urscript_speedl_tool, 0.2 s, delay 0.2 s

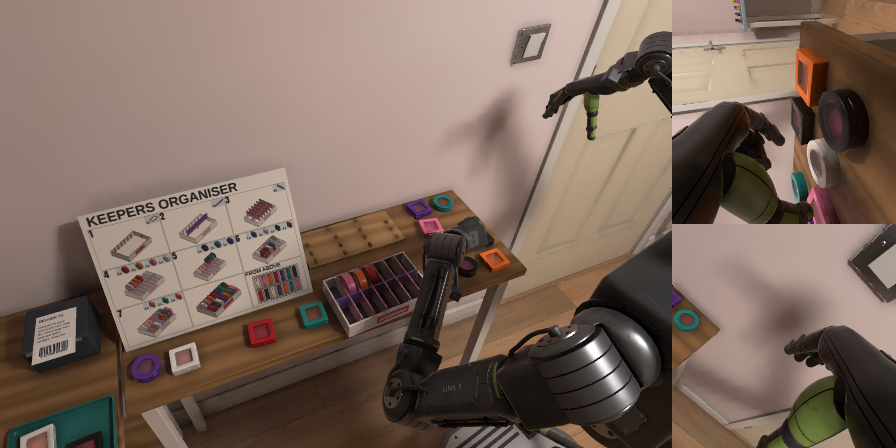R 541 544 910, 0 100 0, -54 0 84, 96, tips 15 -12 123, 21 106 124, 4 106 125, -13 107 122, -28 104 102. L 296 782 772, -13 63 77, -98 4 -20, 44, tips 15 -7 125, 15 -87 126, 6 -43 74, -10 -40 66, -21 -39 59. Base. Camera 1621, 0 69 73, 100 1 0

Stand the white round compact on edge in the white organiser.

speedl(in_tool([0.000, 0.000, 0.000, 0.00, 0.00, 0.00]), a=5) # right
rq_move(0) # right
set_thumb([0.000, 0.000, 0.000]) # right
set_index([0.000, 0.000, 0.000]) # right
set_middle([0.000, 0.000, 0.000]) # right
set_ring([0.000, 0.000, 0.000]) # right
set_little([0.000, 0.000, 0.000]) # right
speedl(in_tool([-0.001, 0.001, 0.004, 0.00, -0.01, 0.03]), a=5) # left
rq_move(139) # left
set_thumb([0.000, 0.000, 0.000]) # left
set_index([0.000, 0.000, 0.000]) # left
set_middle([0.000, 0.000, 0.000]) # left
set_ring([0.000, 0.000, 0.000]) # left
set_little([0.000, 0.000, 0.000]) # left
set_base([0.000, 0.000, 0.00])
